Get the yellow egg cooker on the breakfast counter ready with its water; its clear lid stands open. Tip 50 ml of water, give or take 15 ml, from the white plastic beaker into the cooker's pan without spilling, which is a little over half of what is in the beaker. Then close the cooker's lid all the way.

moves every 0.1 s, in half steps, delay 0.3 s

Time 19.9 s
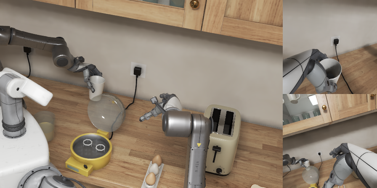C534 R525710547445560558563484576104t509490633i525612635m507613635r489613631e546761458 L469774671550583475464494407061t512487634i526410636m506409636r489413631e353701639

L515560509505498496500t497485498
L506546501t497485498
L502534496t497485498
L499524496t497485498
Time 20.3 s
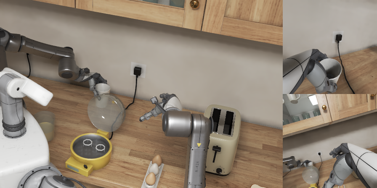C534 R525710547445560558563484576104t509490633i525612635m507613635r489613631e546761458 L475789678554582480466500406061t512487634i526410636m506409636r489413631e362710646

L499516496t497485498
L499506496t497485498
Lt497485498
Lt497485498
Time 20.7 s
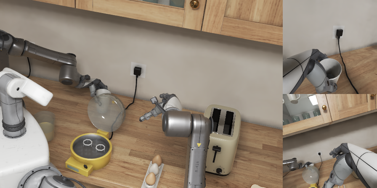C534 R525710546445560558563484576104t509490633i525612635m507613635r489613631e546761458 L475796678554582481467500406061t512487634i526410636m506409636r489413631e364714648

Lt497485498
Lt497485498
Lt497485498
L500496497t497485498
